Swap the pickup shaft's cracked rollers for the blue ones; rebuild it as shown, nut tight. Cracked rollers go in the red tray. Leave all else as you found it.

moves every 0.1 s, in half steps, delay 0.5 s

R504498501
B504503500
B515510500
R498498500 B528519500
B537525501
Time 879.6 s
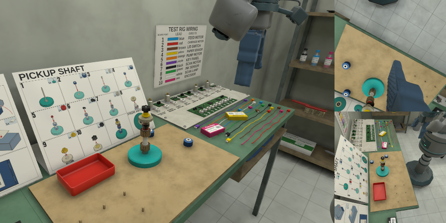C525 R545537366501600500449500414090e630432359

B541528501
B540527501
B533523500
B522515500
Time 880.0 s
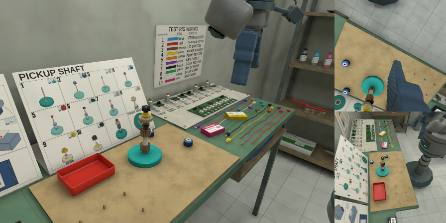C525 R543536365500600500450500414090e626432359

hold
hold
hold
hold
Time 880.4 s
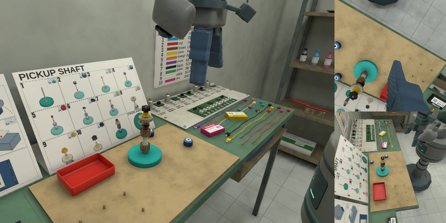C525 R520537364501600500450500414090e606432357

hold
hold
hold
R492500521500510500500
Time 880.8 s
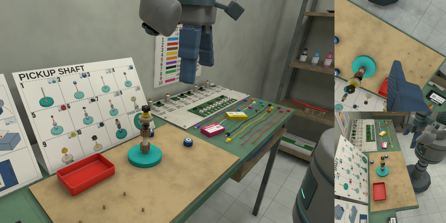C525 R515536363501600500450500414090e600431357

R476504540500524500500
R464510556500552500500
R459514563500576502460
R461516561500588502460
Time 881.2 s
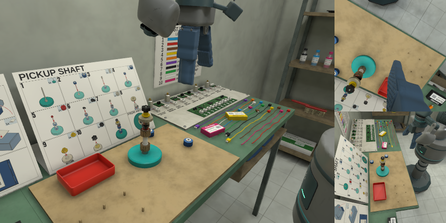C525 R514537363501600500450500414090e600432357

R466516556502592502460
R469516553502594500460
R469516551502592502470
R467516552502592502500
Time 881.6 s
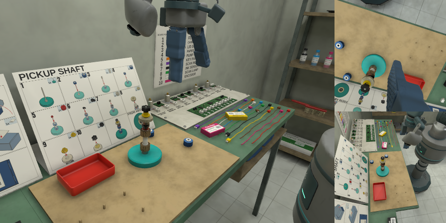C525 R508539372501600499427501432090e594434359

R469518553502592502500
R467522552500592500500
R467526554500588500500
R467530552502574500500
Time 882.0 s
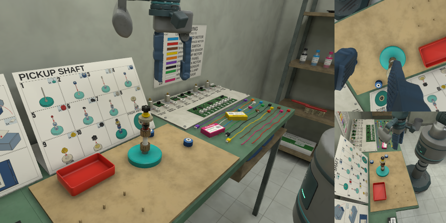C525 R500543385501600499400501495039e585439365

R470534549502558502500
R479534534502534502500
R490530520
R498514508
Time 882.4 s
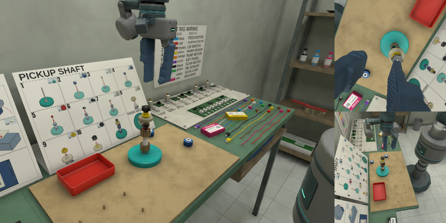C525 R492548396501600499421501561034e577445371

R502502502
hold
hold
hold
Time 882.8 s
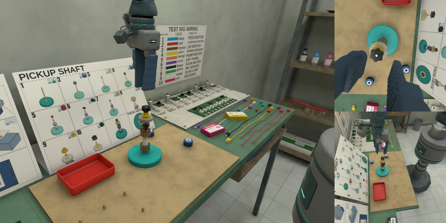C525 R486555405500600500448500585034e569453376

hold
R504496499
R504494499
hold
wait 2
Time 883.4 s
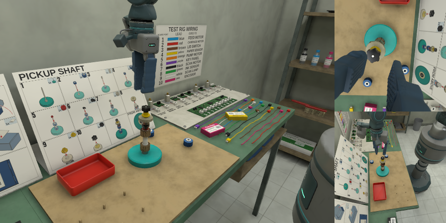C525 R486557406500600500447500585034e568454377

R507516493500498500500
R513536486500494500500
R515546485500492500500
R515546489
R509540494
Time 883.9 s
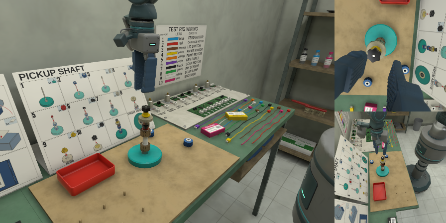C525 R486556406500600500447500585034e568453377

R504530499
R502520500
R502512500
R505504497
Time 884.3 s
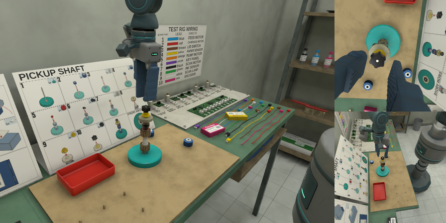C525 R488563404500600500444500583034e567454377

R507498495
R505496497
hold
R502498498500498500484
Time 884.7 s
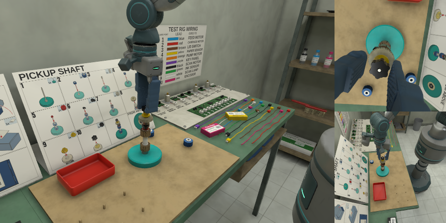C525 R488571403500600500444500583034e565456377

hold
hold
hold
hold
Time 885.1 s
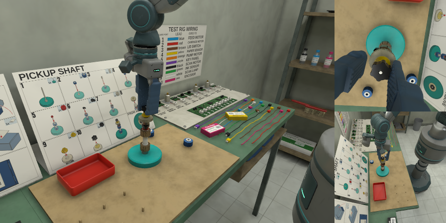C525 R489572403500600500444500583034e565456377

hold
R502498498498500500493
R502498498498500500504
hold
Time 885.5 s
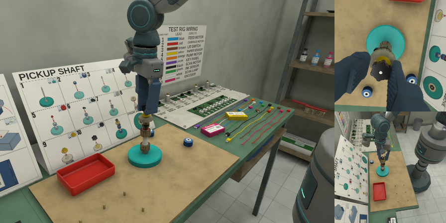C525 R489572403500600500443500582025e565456377

hold
hold
hold
R502500498500486500500
R501500496500468500500
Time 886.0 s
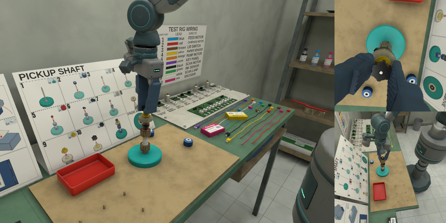C525 R489572402500600500443500582024e565456377

R499502494500446500500
R499502494500428500500
R498500489500410500500
R500498488500394500500
R503498486500388500500
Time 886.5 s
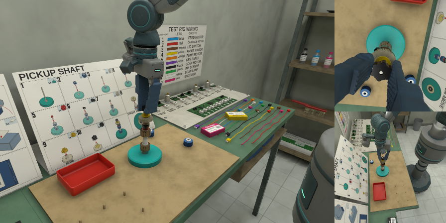C525 R489572402500600500437500578024e565456377

R505496487500386500500
R507496487500386500500
R511496488502388500500
R512496490502388500500
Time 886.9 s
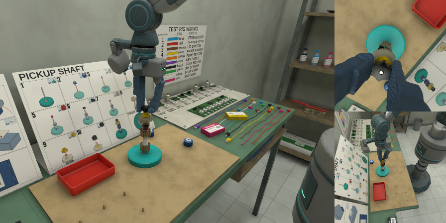C525 R488572401500600500405500530024e565456376

R514496493500386498500
R515496495500386498500
R517496497502386500500
R516496499502388500500
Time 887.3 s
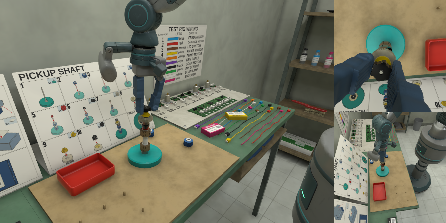C525 R488572398500600499415499448024e565456375

R516496503502388498500
R515496507502388498500
R513496507500386500500
R512496511502386500500
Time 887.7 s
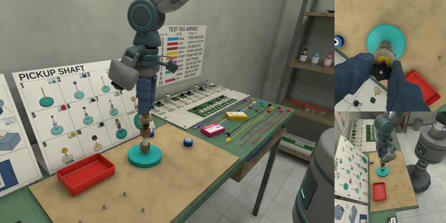C525 R490572397500600499484499401024e566455374

R510496512502388500500
R506496511502388500500
R503496513502388500500
R502496513502388500500
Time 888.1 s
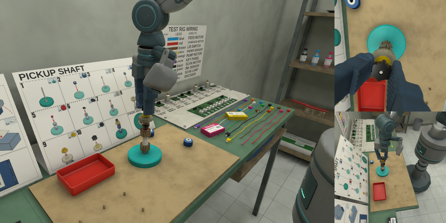C525 R492572397500600499555500417024e568453374

R500496512502388500500
R496496511502388500500
R494496509502396502500
R497496505502436502500
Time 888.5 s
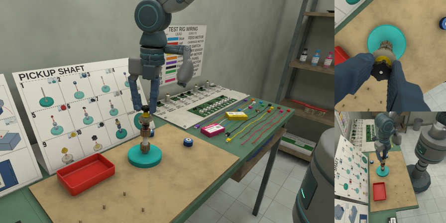C525 R494572400500600499600500499024e568453375

R500496502502478502500
R502496500
hold
R502496500500500500514
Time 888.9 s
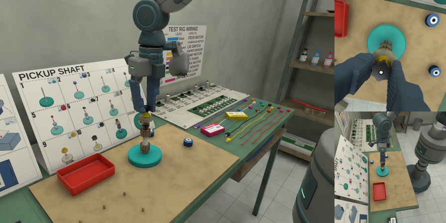C525 R493572402501600499567500574024e568454377

hold
hold
hold
hold
hold
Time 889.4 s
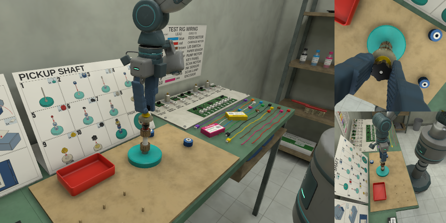C525 R492572402500600499552500585024e567454377

R504498499500504500500
R507498504500520500500
R513498505500542500500
R515498499500574502500
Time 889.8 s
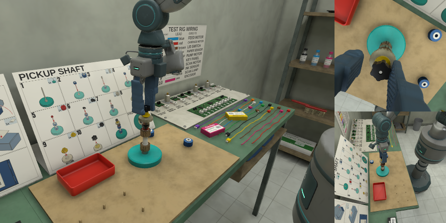C525 R492571403500600499552500585038e567454377

R515496489500602500500
R511496484500614500500
R506498483500616500500
R502498482498616500500
R500498482498616500500
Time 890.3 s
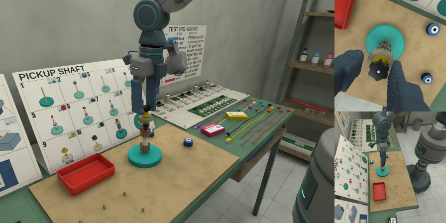C525 R493572403500600499565500576038e568454377

R495498483500616500500
R491498484500616500500
R488498487498616502500
R487496491498616502500
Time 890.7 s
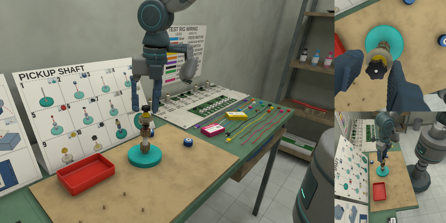C525 R495571401500600500599500515038e569452375

R484496497500616502500
R484496499500616500500
R485498503498616500500
R486498507500616502500
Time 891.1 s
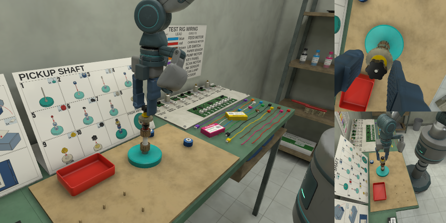C525 R494571396500600500566500425038e568453374

R487498512500616502500
R491496514500616502500
R494498517500616500500
R498498518500616500500
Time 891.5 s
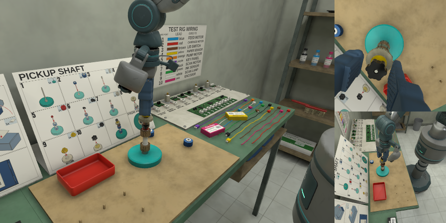C525 R490571395500600500484500401038e566454373

R502498519500616502500
R504496519500616502500
R509496516500616500500
R514496513500612500500
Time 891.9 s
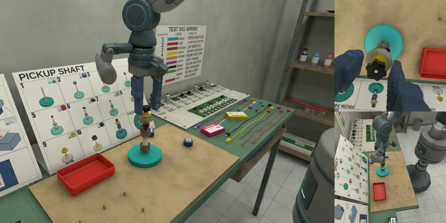C525 R487571398500600500413500451038e564457375

R515496505500586500500
R515498499500556500479
R509498496500528500500
R505498497
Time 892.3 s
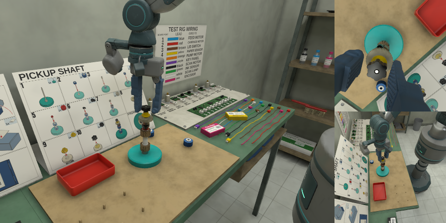C525 R486572401500600500403500526038e564457377

hold
hold
R504498499500500500500
hold
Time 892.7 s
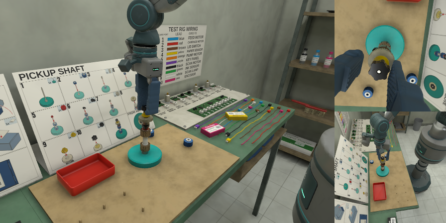C525 R489571403500600499449500586038e565456377

R504498499500500500504
hold
hold
R499498496500452498500
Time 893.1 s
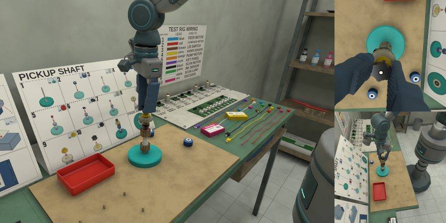C525 R489571403500600500452500588024e566456377

R495498493500402498500
R496498489500386500500
R498498489500386500500
R500498488500386500500
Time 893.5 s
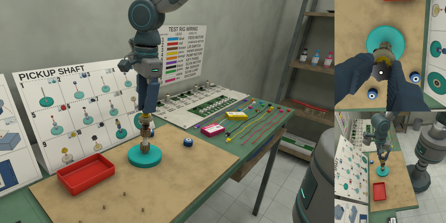C525 R489571403499600500452500588024e566456377

R502498488500386500500
R506498489500386500500
R508498489500386500500
R510498490500386500500
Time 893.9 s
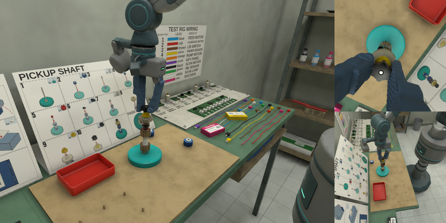C525 R488571401500600500412500547024e565456376

R512498492500386500500
R513498495500386500500
R513496497502386500500
R515496499502386500500
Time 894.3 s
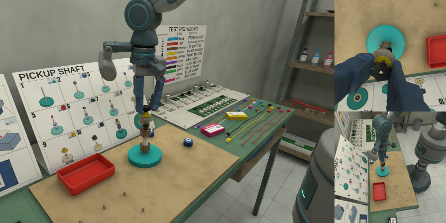C525 R488571398500600500412500453024e565456375

R514496503502386500500
R513496505502386498500
R513496507502386498500
R511496508502386500500
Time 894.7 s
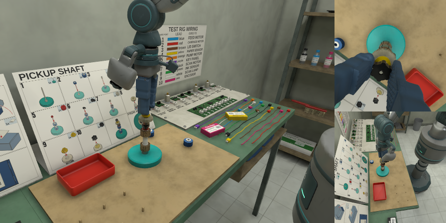C525 R490571397500600499479499402024e566455374

R508496510502384500500
R506496511502384500500
R504496511502386500500
R500496512502386500500
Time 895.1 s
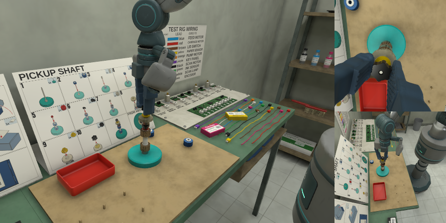C525 R492571397500600500561500421024e568453374

R498496510502386500500
R496496509502386500500
R494496507502394502500
R497496504502434502500
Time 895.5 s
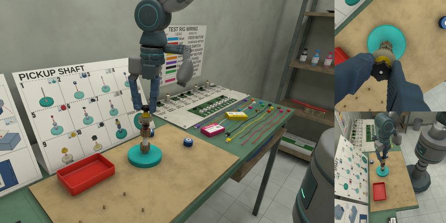C525 R494571399500600499599500486024e568453375

hold
hold
hold
R502496500500498500514
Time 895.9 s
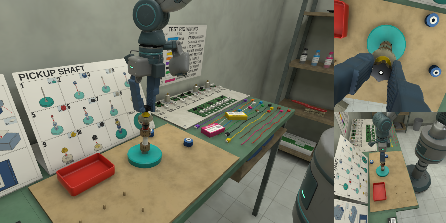C525 R493571402501600499575500567024e568454377

hold
hold
hold
R502498498
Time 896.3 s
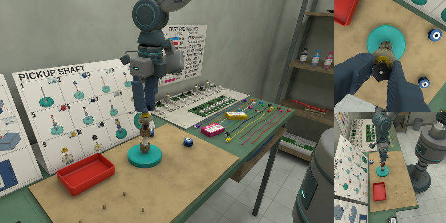C525 R492571402500600500552500585024e567454377

hold
R506498501500512500500
R511498504500530500500
R514498503500558500500
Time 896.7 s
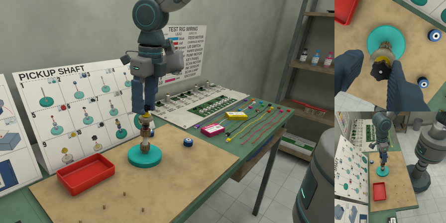C525 R492571403500600500552500586038e567454377

R513498495500590502500
R513498486500610502500
R510496482500616500500
R504496480498616500500
R500498482498616500500
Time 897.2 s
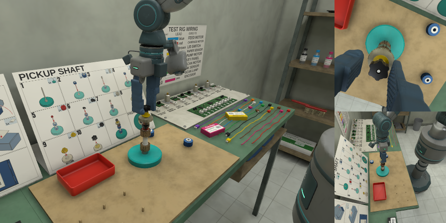C525 R493571403500600500565500576038e568454377

R497498483498616500500
R493498484498616500500
R491498486500616500500
R488498489500616500500
